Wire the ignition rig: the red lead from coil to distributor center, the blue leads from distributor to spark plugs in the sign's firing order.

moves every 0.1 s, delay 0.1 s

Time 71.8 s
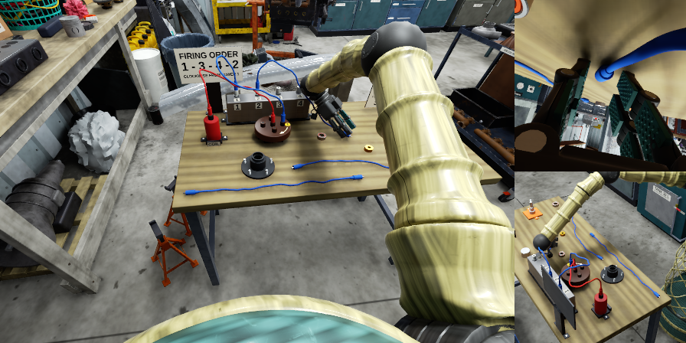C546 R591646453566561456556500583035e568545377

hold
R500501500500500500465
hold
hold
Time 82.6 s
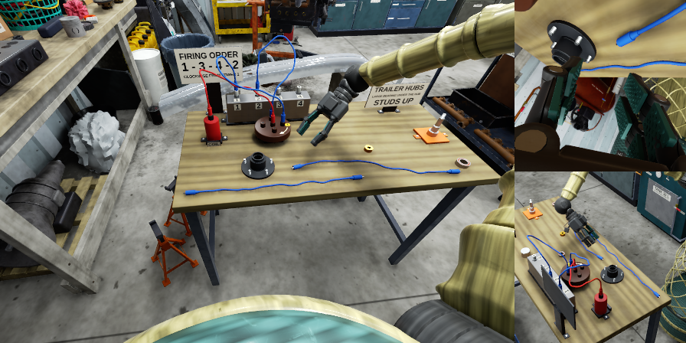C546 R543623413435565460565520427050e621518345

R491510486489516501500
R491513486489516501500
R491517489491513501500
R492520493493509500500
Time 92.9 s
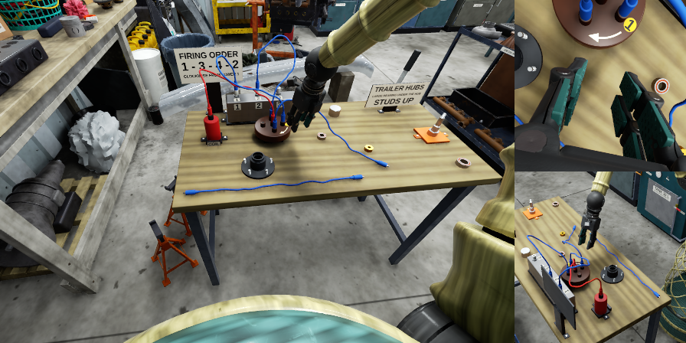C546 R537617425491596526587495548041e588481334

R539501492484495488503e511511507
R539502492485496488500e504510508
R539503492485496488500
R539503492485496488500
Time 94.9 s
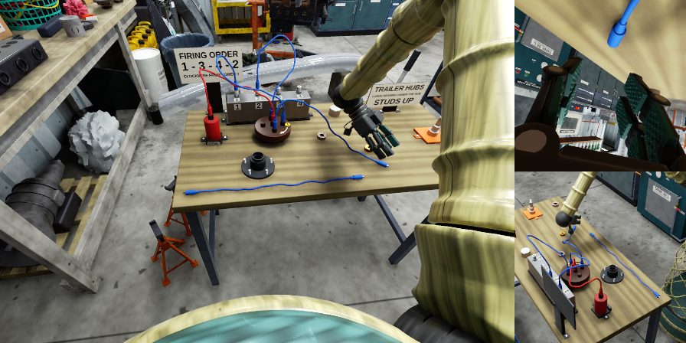C546 R612634409564557448563501578051e580509360

R499500500
R500502500500500500493
R501507500500499500500
R502513500500498500484
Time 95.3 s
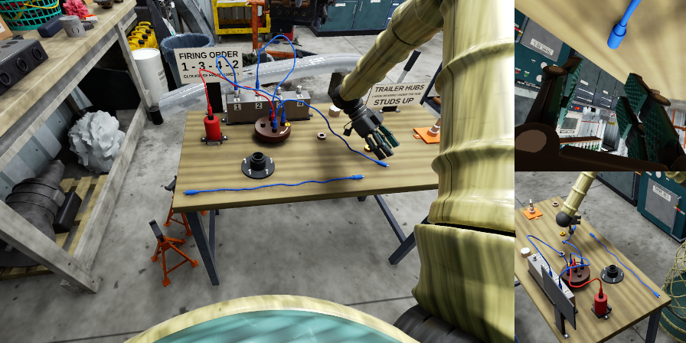C546 R612634409564557449562501578050e580510361

R503518500500497500500e501511506
R503520500e502513507
R502518499501498500500e500511506
R500514499e499509505
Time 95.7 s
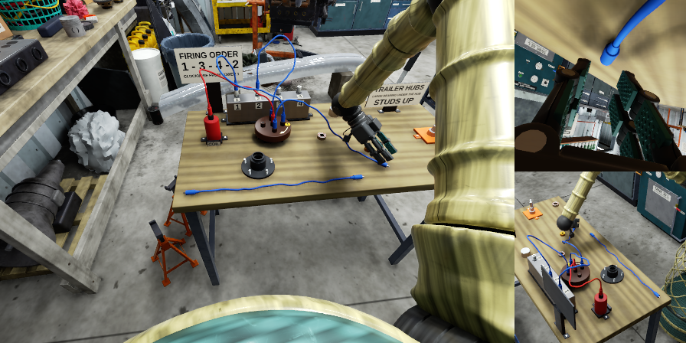C546 R613642409565557451560501580034e580514363

R499509500e500507504
R499505500500500500500
hold
hold
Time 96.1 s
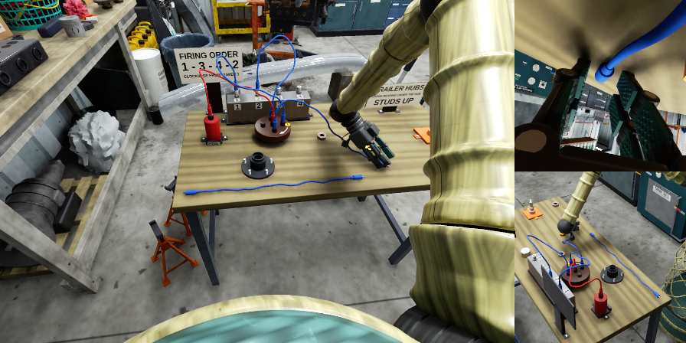C546 R613646409566557451559500581034e580517365

R500502500500500500490
R500502500500500500490
R500502499501500500490
R500502499501500500490
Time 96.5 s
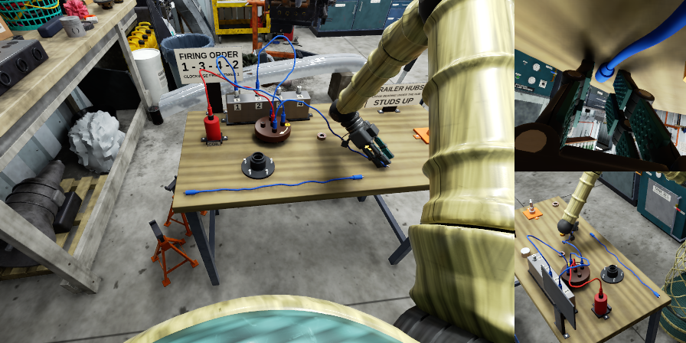C546 R613646409566557451559501581025e580517365

R500502500500500500476
hold
hold
hold
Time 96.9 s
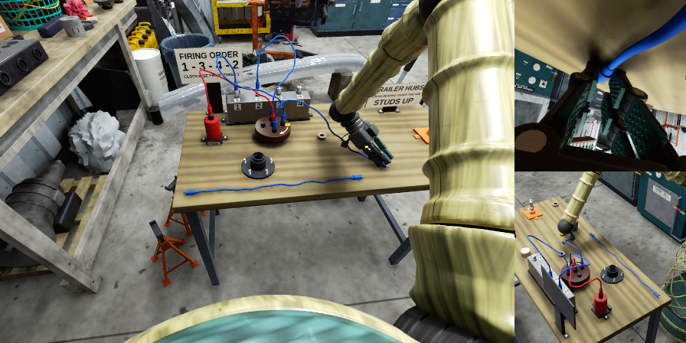C546 R613646409566557451559501581015e580517365

R498492499502500502500
R494481500503500504500
R487468506506499507500
R481462514508498511500e519467474
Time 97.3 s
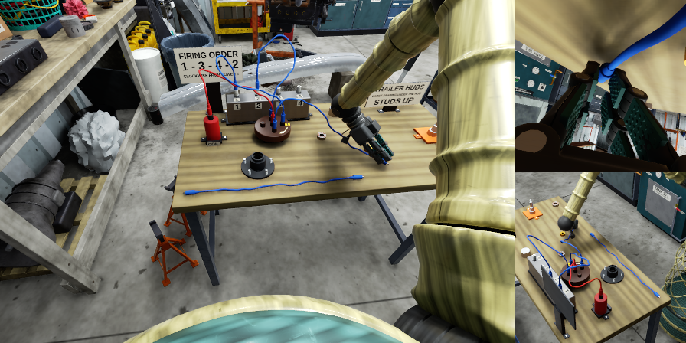C546 R612643409564560453559500581015e581513362

R478464523510497514500e525473474
R480471530511497515500e525481478
R480476534512497515500e524487482
R479478535512496515500e524492484
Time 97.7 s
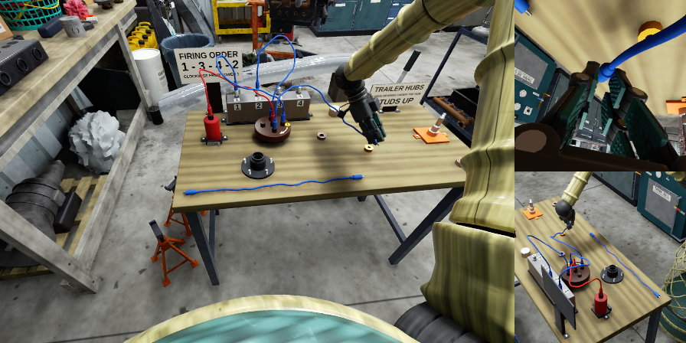C546 R603628418553577465555499583015e589501352

R477478537512496516500e522498488
R476480540512496516500e521503492
R475483544511496516500e519509498
R474486547510496516500e515514503
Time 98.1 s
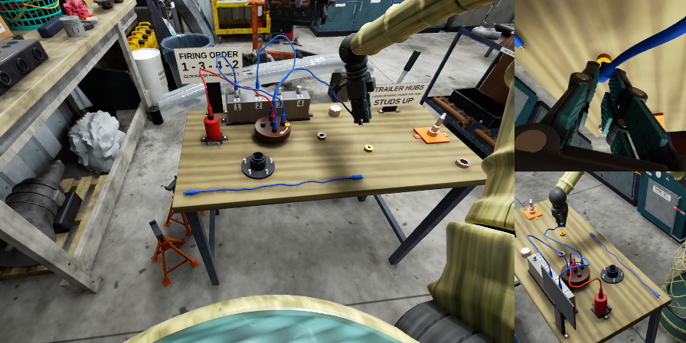C546 R592617437532594485551497586015e599500347

R474488549510496516500e511518508
R473490549510496515500e507521511
R473493550509497514500e501525516
R472495550508497513500e496528519
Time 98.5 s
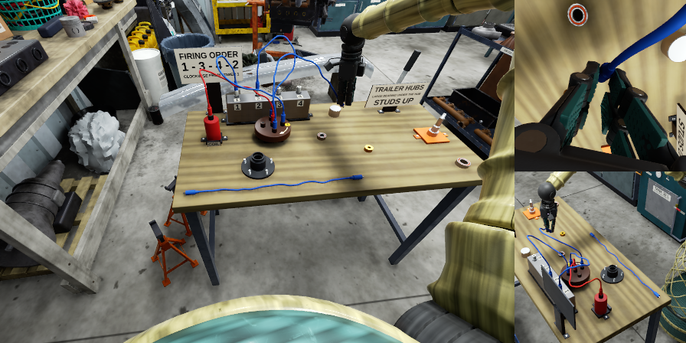C546 R581612458510599499547496588015e603507350

R470495549507497513500
R468493547507497514500
R463490542508497515500
R458487536508498515500
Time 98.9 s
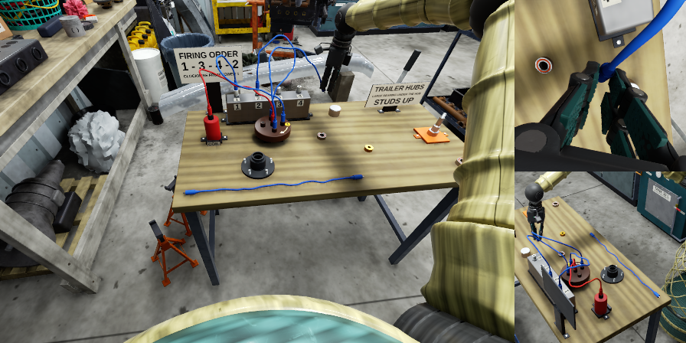C546 R568608479490599509543496590015e599520359

R453482526507498515500
R450478516506498515500
R449476505505499515500
R449478498504499515500e505500498
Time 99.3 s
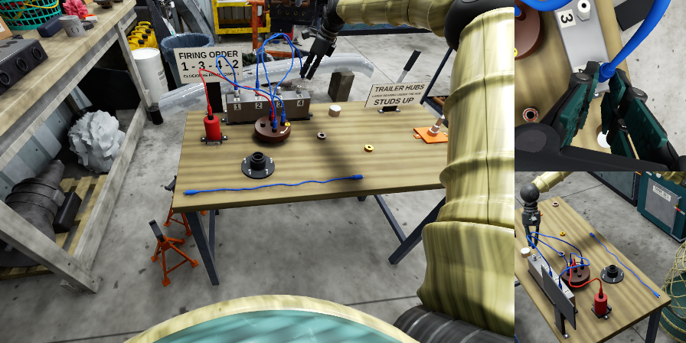C546 R548600489469593517542497591015e594526364

R451489495504499514500e509505499
R457503497504499513500e510511500
R472515499503499510500e508513502
R488519500502499506500
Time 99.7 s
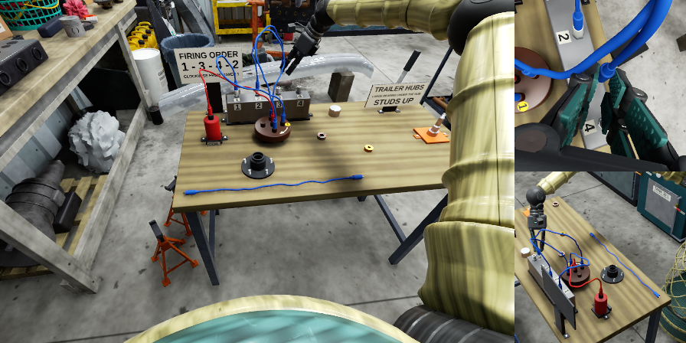C546 R529596488451584522541499591015e597527364

R497513499501500503500
hold
hold
hold
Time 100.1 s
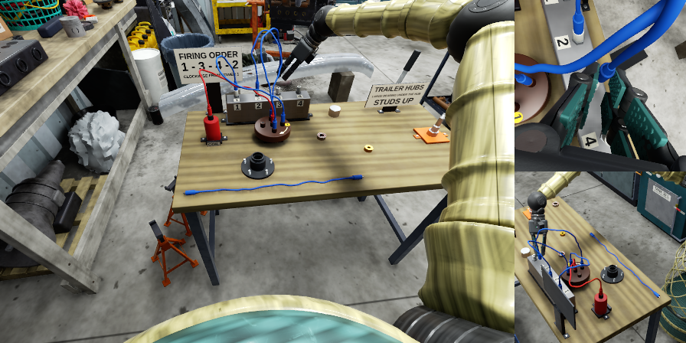C546 R527601489448582523541500591015e599531365

hold
hold
R499501499
hold
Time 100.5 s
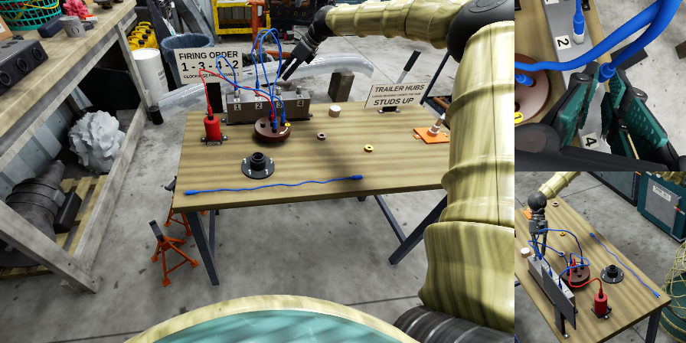C546 R527601488448582523541500591015e599531365

hold
hold
R500505499
R500510498
R500515498
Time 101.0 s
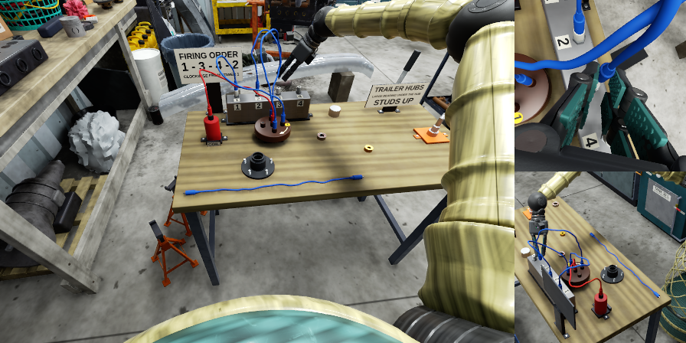C546 R527602488448582523541500591015e599531365

R500516498
R500514498
R499511499
R499510499
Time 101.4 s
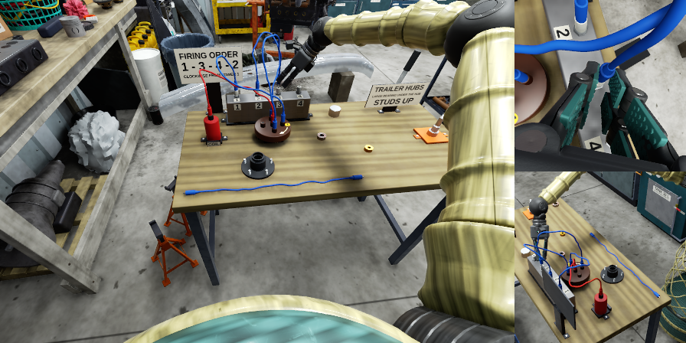C546 R527609488448582523541500591015e599533365

R499511499500500499500
R500513500499500498500
R499518500498499497500
R499520500498499496500
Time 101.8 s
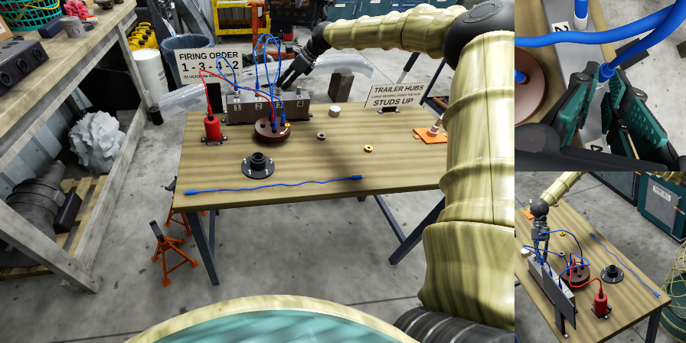C546 R527612488448582524541499591015e600535367

R499516500
R499517500
R499515500
R500508500498500498500
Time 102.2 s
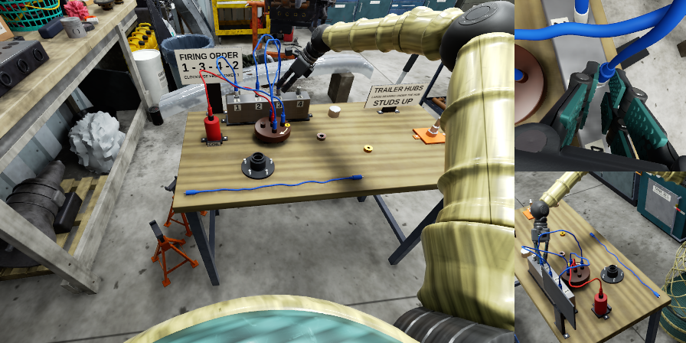C546 R527613489448582524540498591015e599536367

R500500500499500500500
R500498500
hold
hold
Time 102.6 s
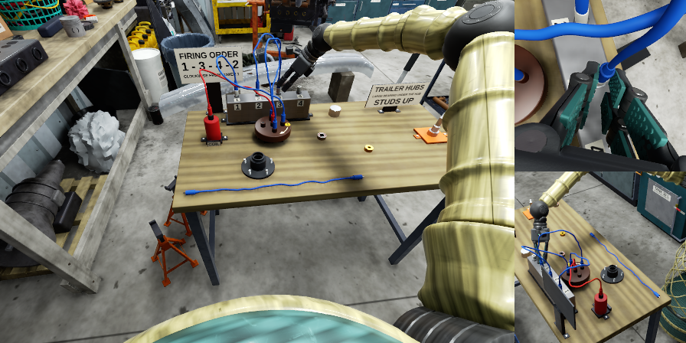C546 R528613487448582523540500592015e600535366

hold
R499498500500500501513
hold
R499498499500500500500
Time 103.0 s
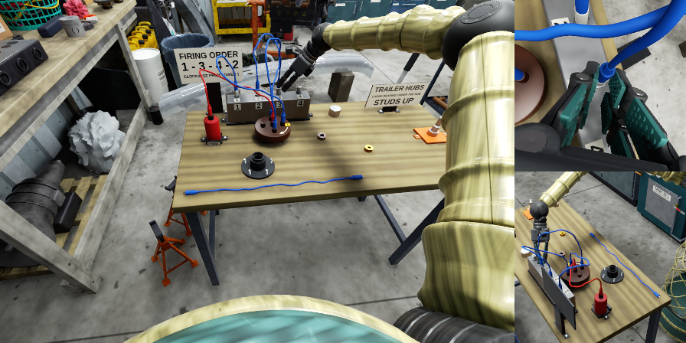C546 R527613488448582523540500592018e599535366

hold
hold
R500500500
hold
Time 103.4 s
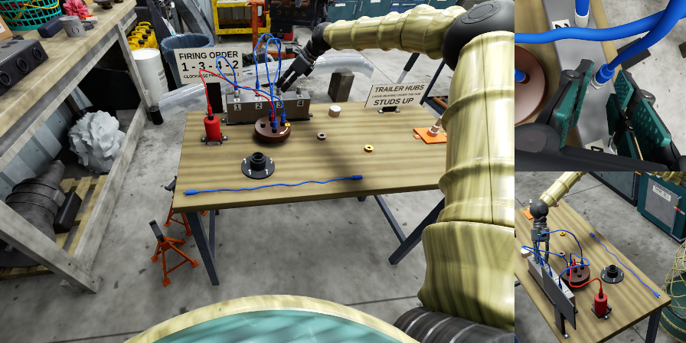C546 R527612488448582523540500592028e599535366

hold
hold
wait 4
R499499499e503504500
Re508511500
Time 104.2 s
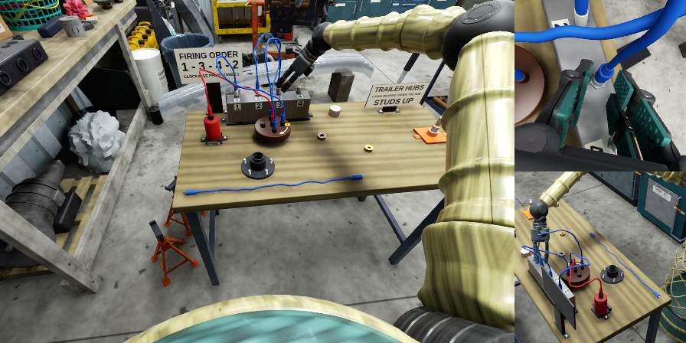C546 R527612488448582523540500592028e599535366

Re512517500
Re513519500
Re512521501
Re511520500
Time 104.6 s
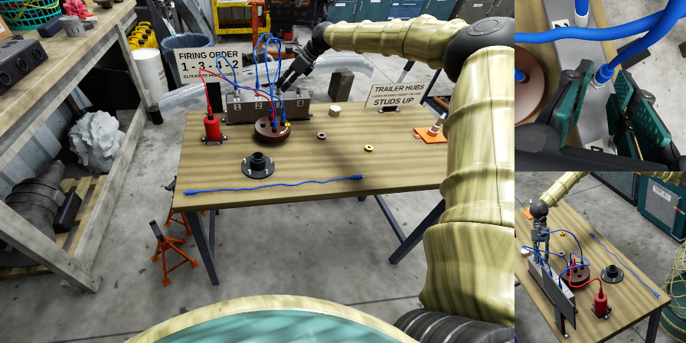C546 R527612488448582523540500592028e604541366

Re509520501
Re509521501
Re508522501
R499500499e507521501
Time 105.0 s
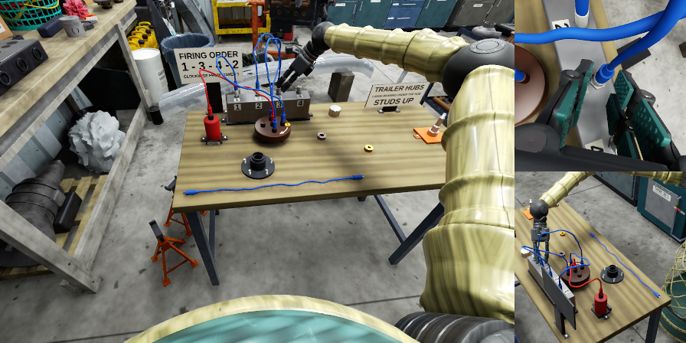C546 R527612488448582523540500592028e608550366

Re505517501
hold
hold
hold
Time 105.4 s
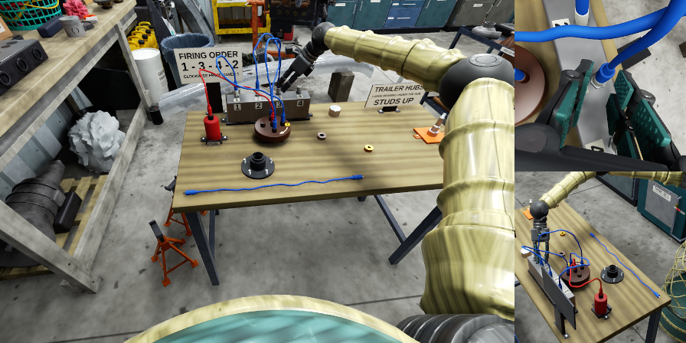C546 R527612488448582523540500592028e610556366

R504491497499502500500
R509482494497504500504
R512474486493507499500
R510473478490511498504e513481488
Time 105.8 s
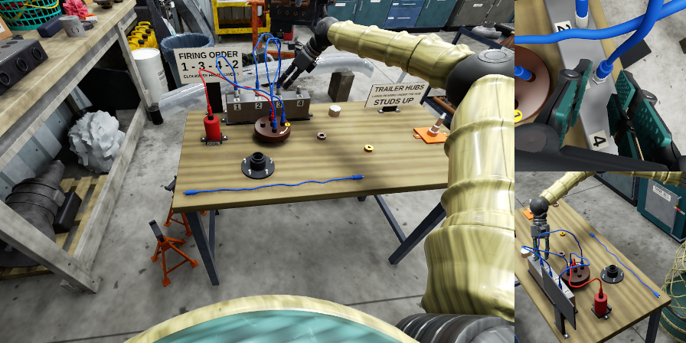C546 R530607486449583523544503590032e612554365

R504475473489514497500e512478488
R499480470488514496500e509479489
R495484468488514497500
R493487468488515497504
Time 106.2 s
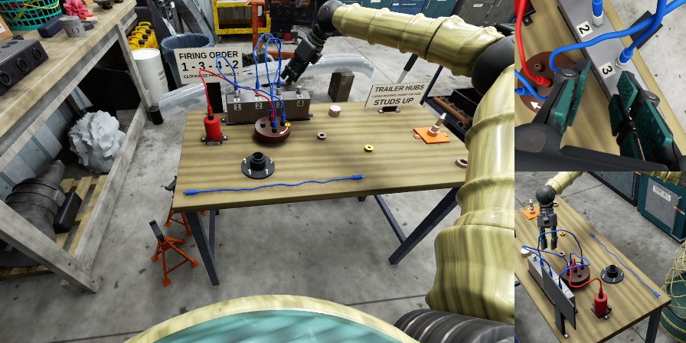C546 R532598474456588518562515577034e617545360

R492487467487514498500
R491487467487514499500
R491488466487514499500
R490488466486514500504e505489492
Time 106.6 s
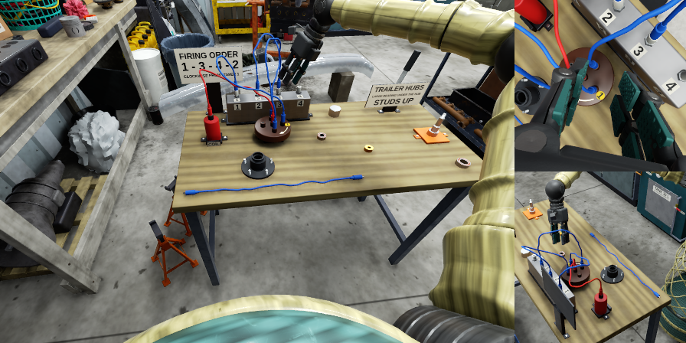C546 R528593460461592511577526558038e620537356

R490488465486514501500e506493493
R489489465487514502500
R488490465487514502500
R485490464487514503504
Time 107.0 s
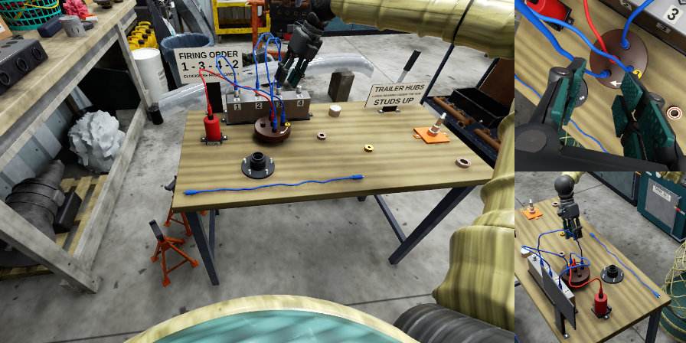C546 R524588445461592501587536534042e623533352

R483493464487514503500
R483496464487514503500e507498494
R481497465487514503500e507499494
R479500465488514503503e505498495
